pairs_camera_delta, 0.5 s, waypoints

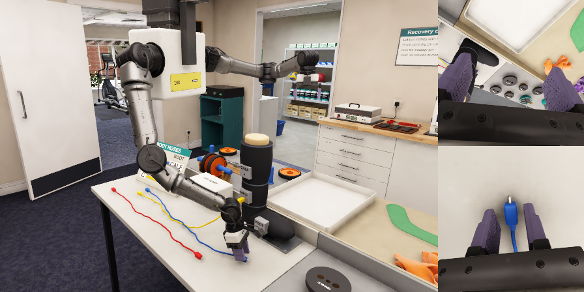R 84 393 1040, 24 95 18, -41 27 -87, 34. L 414 -231 1339, 4 98 22, 94 3 -33, 94. Base. Camera 1517, 0 -95 -30

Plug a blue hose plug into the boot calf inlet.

R: position x=-6 y=+1 z=+4 rotation rx=-5.1 ry=+3.6 rz=-11.4 | L: position x=+0 y=+0 z=+0 | base forward=+0 left=+0 turn_left=+0.0
